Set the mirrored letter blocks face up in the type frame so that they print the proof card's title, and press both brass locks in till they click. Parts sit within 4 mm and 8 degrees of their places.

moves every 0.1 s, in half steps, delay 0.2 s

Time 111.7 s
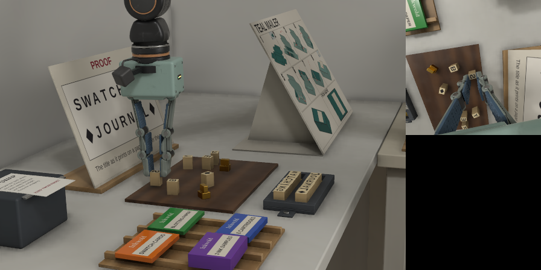C514 R477581532500600500404500527017e553469519

R524470501
R549480500500502500500
R578488502500504500500
R601492502500506500500
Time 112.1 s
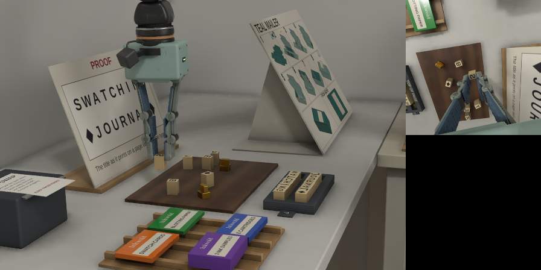C514 R481574532500600500404500527017e556464518

R610496503499508498500
R610498503499508498500
R610502503499506496500
R612500502499506498500
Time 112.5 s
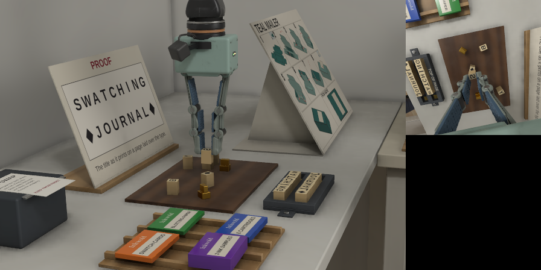C514 R503573532499600500405499532017e570451517

R610502503499506498500
R608506502499506498500
R586512501
R563514502501504497500
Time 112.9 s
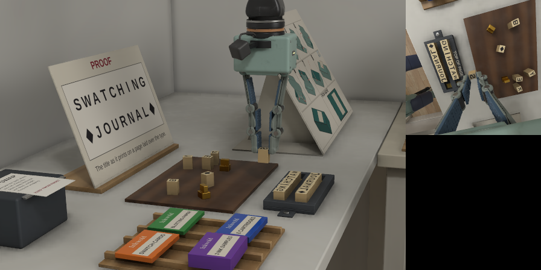C514 R527573532499600500407499536017e585441516

R530508501
R509504501
R502500499499500498500
R500500500
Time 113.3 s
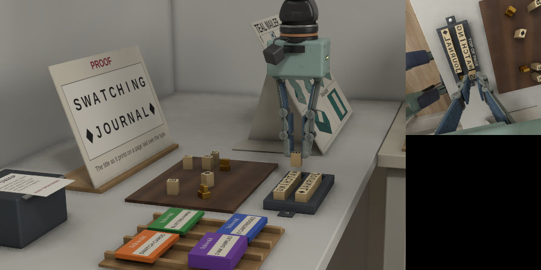C514 R538575532500600500408500538017e592437515

hold
R500506500
R500514500
R500520500
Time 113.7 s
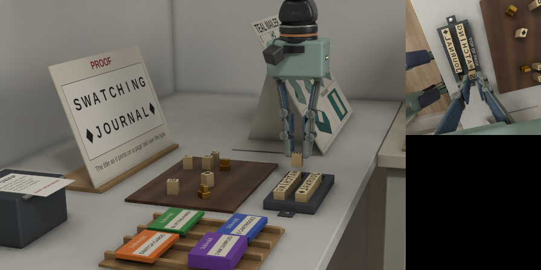C514 R538575533500600500408500538017e592437515

R500522500
R499520498
R499518498
R499516496
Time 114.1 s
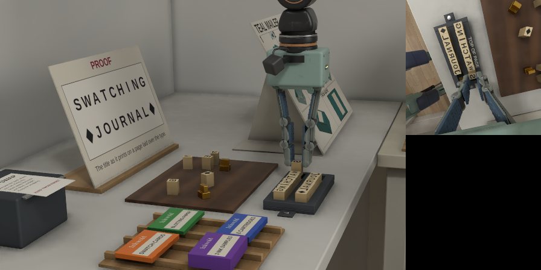C514 R538580532500600500408500538017e588439516

R499512496
R499506498
hold
hold
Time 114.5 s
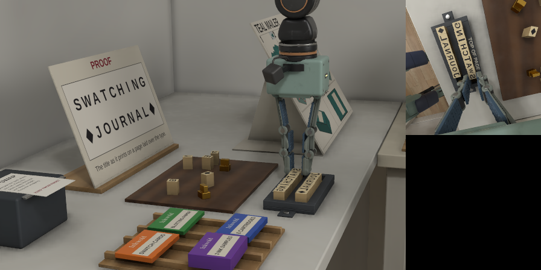C514 R538583532500600500408500538017e586440516

R498500501500500500510
R498500501500500500505
R500500500
hold
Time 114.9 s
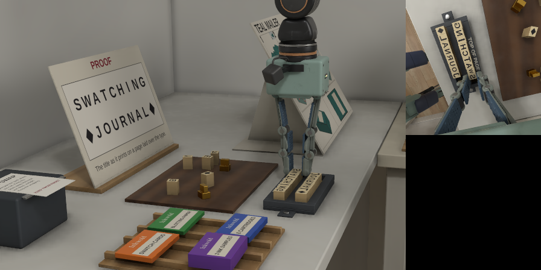C514 R538583532500600500408500538023e585440516

R500496500
R500480500
R496462500500496500500
R474460499500478500500
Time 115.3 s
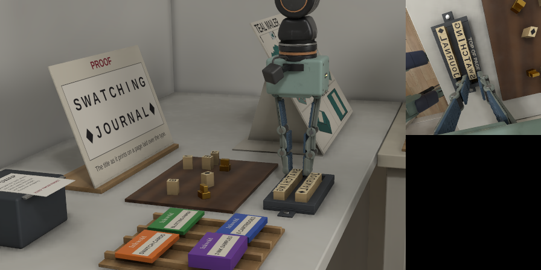C514 R538582532500600500408500538022e586440516

R445470497500456500500e492504512
R413486497500430500500e462522523
R389496495500408500500
R378502495500400500500
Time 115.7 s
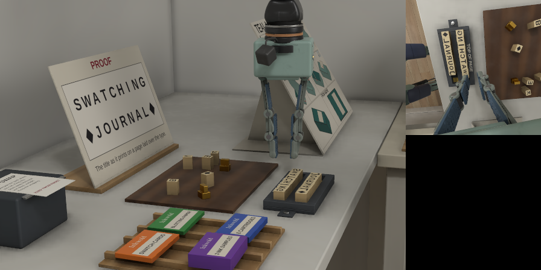C514 R530574532500600500401500515022e588439516

R381504496500402500500
R406514495500422500500
R432520496501446502500
R465514498500472504500
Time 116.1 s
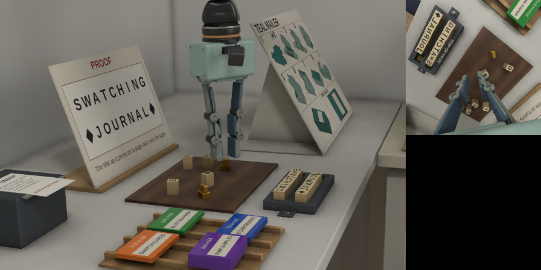C514 R504575531501600500416501445022e574449523

hold
hold
R500500500500500500500
hold
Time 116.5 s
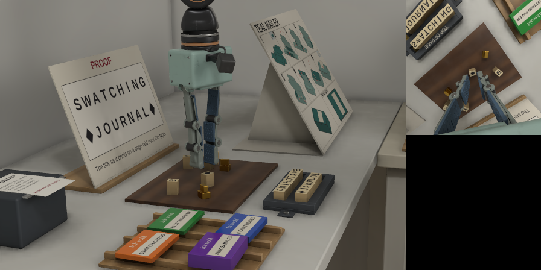C514 R498578531500600500428500431022e568454526

hold
R502508499
R502518499
R500524500
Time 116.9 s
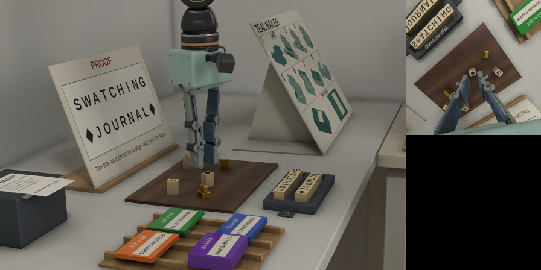C514 R497578531500600500428500431022e567455526

R500522500
R500516500
R500506500501500502489
hold
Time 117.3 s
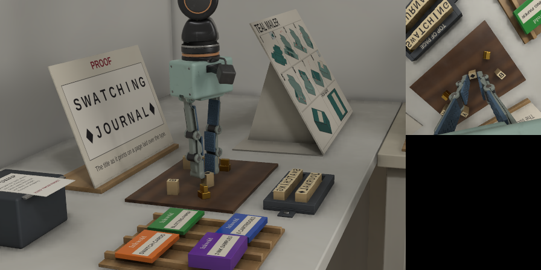C514 R498583531500600500428500431022e566456526

R500500500500500500500
hold
R500498500
R500486500
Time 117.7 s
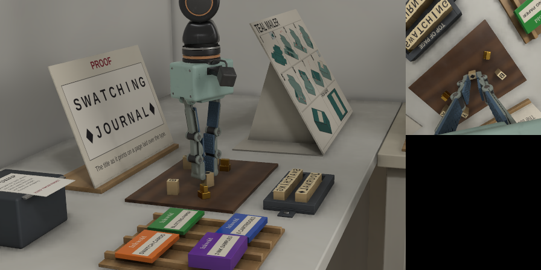C514 R498583531500600500428500431017e565456526

R500474500
R500466500
R504464499500502500500
R523468500500516500500
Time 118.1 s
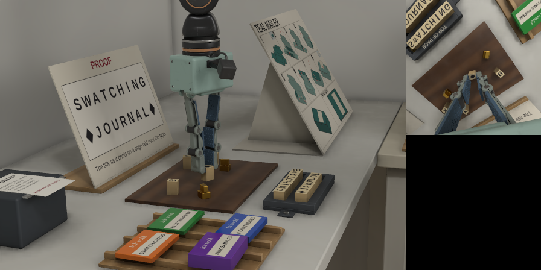C514 R498579531500600500428500431017e567455526

R549478499499534498500
R578488498499554498500
R600496498500568500500
R609498499500572500500
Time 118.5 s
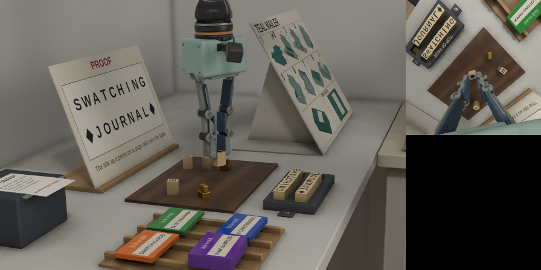C514 R505573530500600500416500445017e573450523

R613498498499576498500
R608502497499574496500
R604504499499570498500
R585510499499558498500
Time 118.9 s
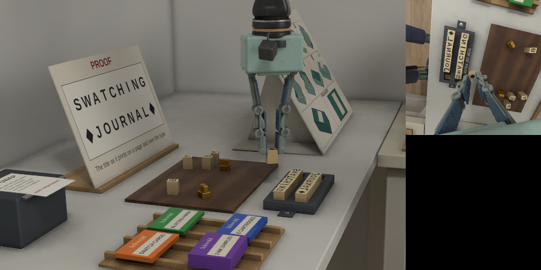C514 R529573530499600500400499499017e587440517

R561516498499542498500
R530512499501522497500
hold
R500500500
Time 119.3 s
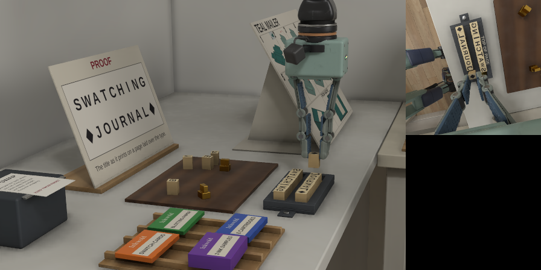C514 R546575529500600500407500537017e597435514

hold
R500502500
R500506500
R500512500
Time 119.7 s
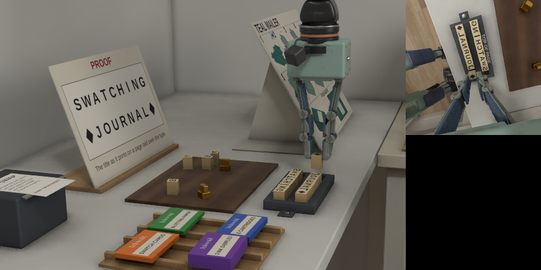C514 R546575529500600500408500538017e597435514

R500518500
R500524500
R500522500
R499518498
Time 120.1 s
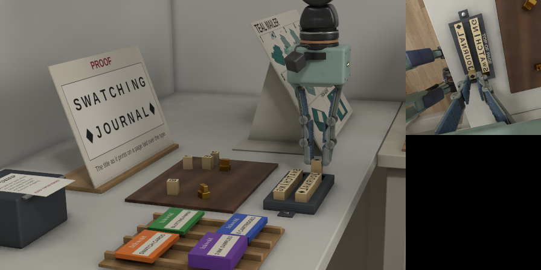C514 R546579529500600500407500538017e595436514

R499514496
R499512496
R499508498
hold
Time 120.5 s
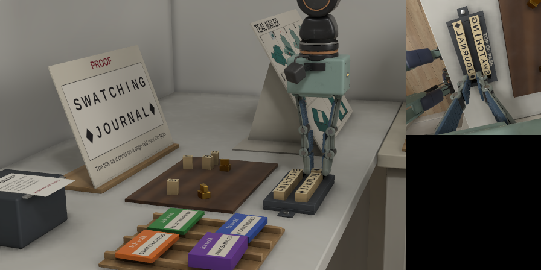C514 R546582529500600500407500538017e591438515

hold
hold
R500500500500500500510
R500500500500500500505
hold
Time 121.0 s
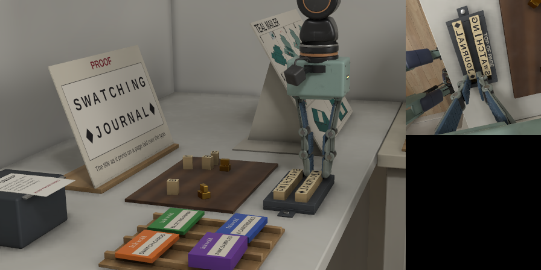C514 R546583529500600500407500538017e590438515

hold
R500496500
R500476500
R495460498500502500500
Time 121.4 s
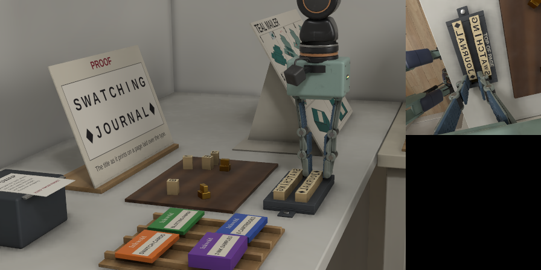C514 R546583529500600500407500538022e590438515

R474462493500512500500
R447476486500524500500
R421488479499536498500
R399494472500546500500
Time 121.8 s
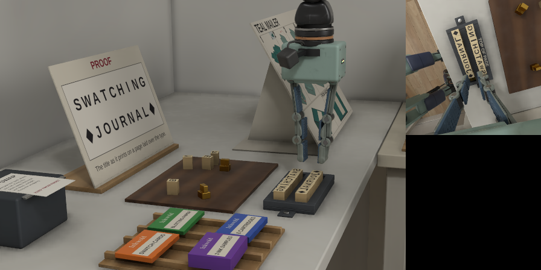C514 R542576528500600500410500544022e595436513

R392500470500548500500
R394502470500548500500e436536488
R392502470499550503500e437538486
R397504471499548503500e438540479
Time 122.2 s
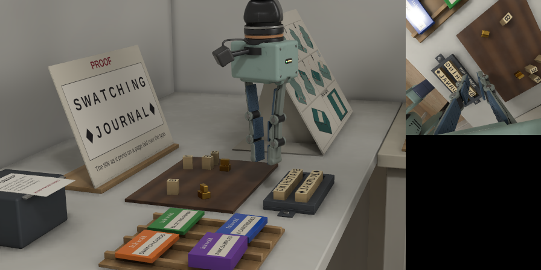C514 R521575522501600500430501572022e583441510

R418514476501538502500
R442520483501526502500
R472512494501514502500
R493504498
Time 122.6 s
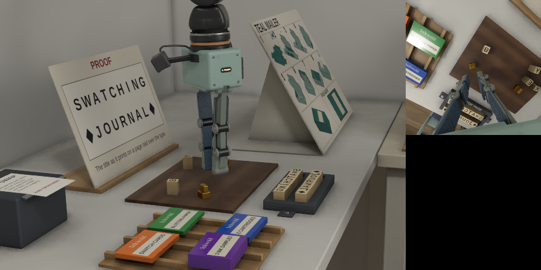C514 R500577516501600499456501590022e569451506

hold
hold
R501508502
R501516502
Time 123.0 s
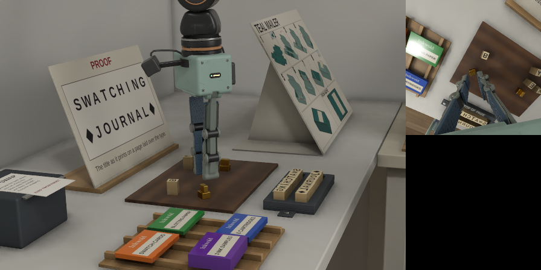C514 R498578516501600500460501592022e566453505

R500524500
R500526500
R500518500
R500508500501500502478
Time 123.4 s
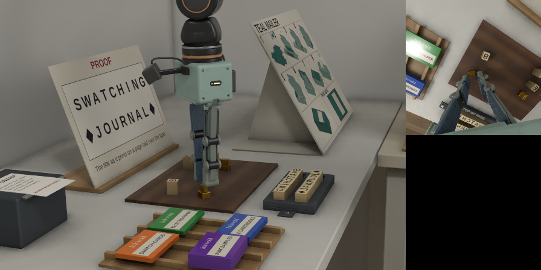C514 R498582516500600500460501592022e565454505

hold
hold
hold
hold
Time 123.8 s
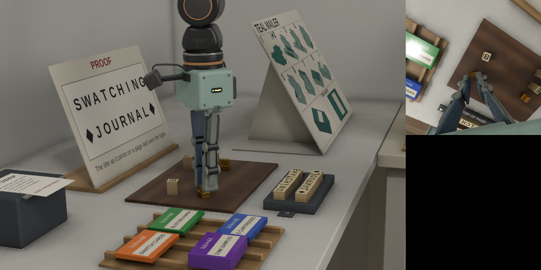C514 R498584516500600500460500592015e564455505

hold
R500498500
R500488500
R500474500
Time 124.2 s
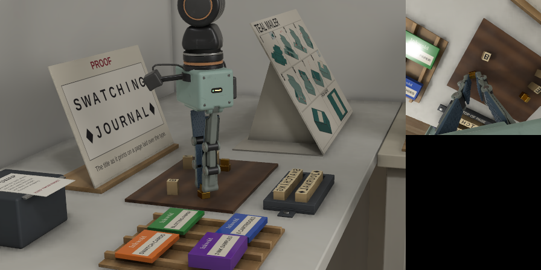C514 R498584516500600500460500592015e564455505

R500464500
R503462501499498498500
R521470509499490498500
R540476521500478500500
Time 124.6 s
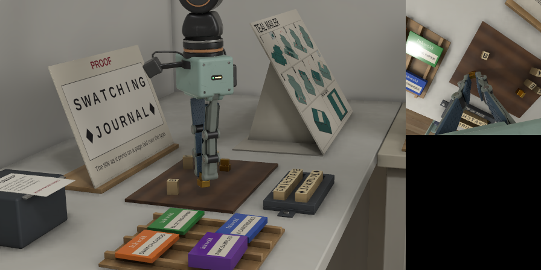C514 R498578516500600500460500592015e566453505

R566486533500464500500
R585494543499454498500
R593500546499450498500
R593500546499452498500
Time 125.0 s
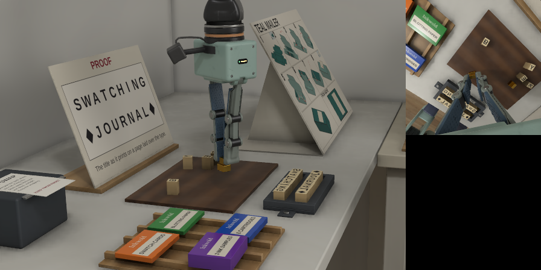C514 R509573521500600500441500581015e574447508

R592502544499452498500
R589504543499452498500
R574510536500460500500
R552514525502472499500
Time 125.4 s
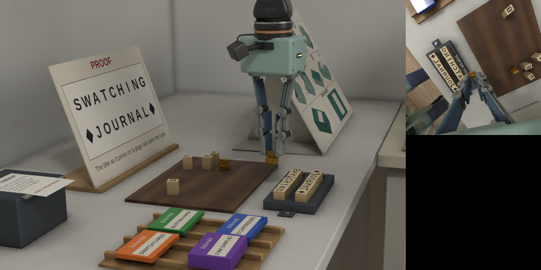C514 R530574531500600499416500554015e586440514

R527512513501484497500
R508504503
hold
hold
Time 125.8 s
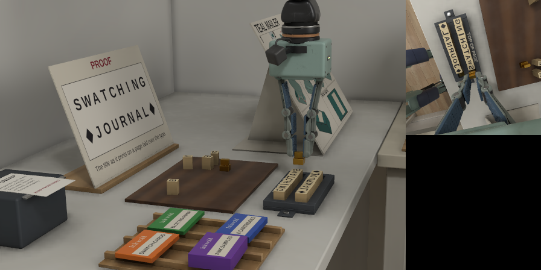C514 R540576536500600500407500538015e592437517

R500506500
R500514500
R500520500
R498522501
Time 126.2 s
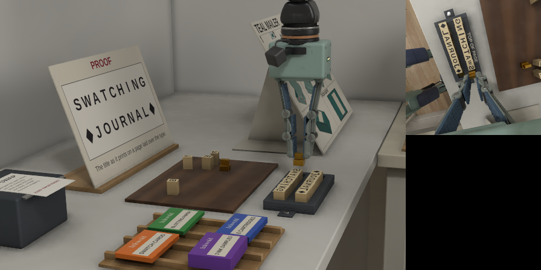C514 R540577535500600500407500538015e591438517

R500520500
R500516500
R500514500
R500512500
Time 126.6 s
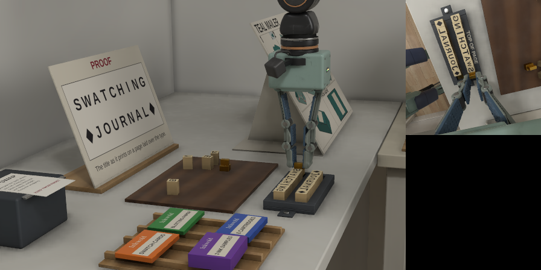C514 R540581535500600500407500538015e588439518

R500514500
R498516501
R498520501
R497522499
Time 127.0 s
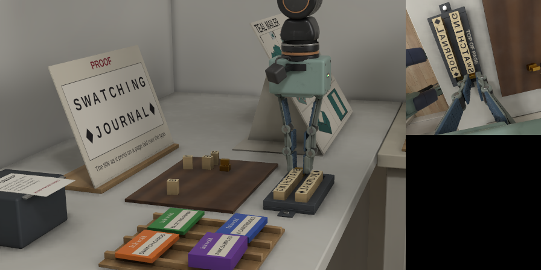C514 R540583536500600500407500538015e586440519

hold
hold
hold
R497508499
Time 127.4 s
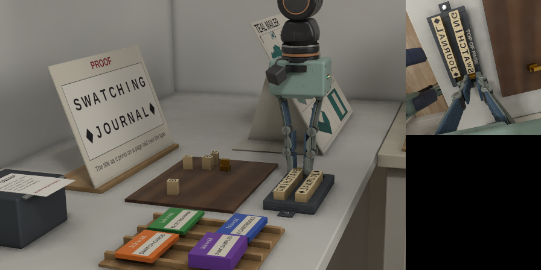C514 R540584536500600500407500538015e585441519

R497496499
R497494499
hold
hold
R497494499500500500510
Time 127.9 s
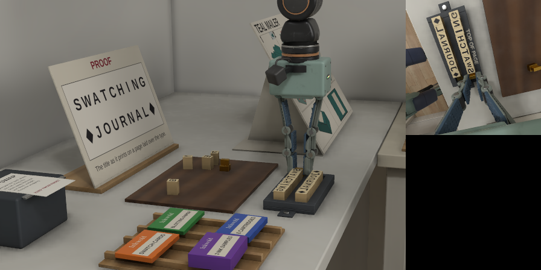C514 R540584536500600500407500538015e586441519

R497494499500500500507
hold
hold
R500490500
